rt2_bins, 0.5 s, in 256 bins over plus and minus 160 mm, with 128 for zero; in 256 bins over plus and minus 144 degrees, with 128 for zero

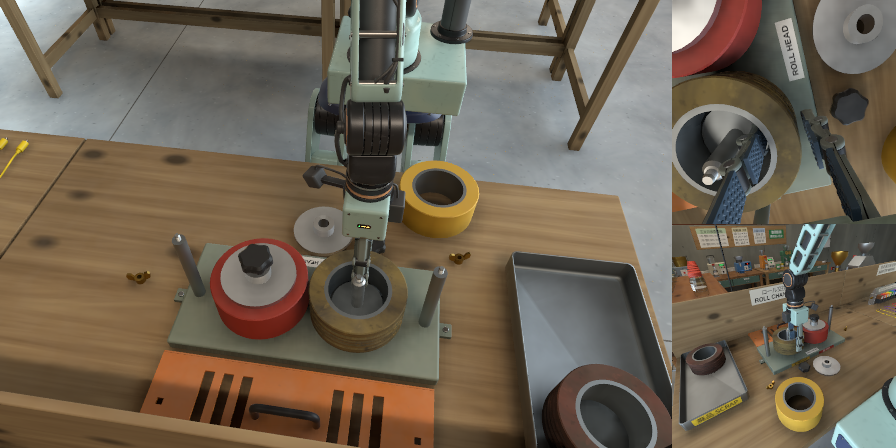R 462 11 83, 1 0 -100, -100 -1 -1, 44. Base. Camera 909 30 729, -63 -9 -77, -15 99 1

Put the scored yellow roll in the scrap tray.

0 128 128 127 128 128 128 223 128 128 128
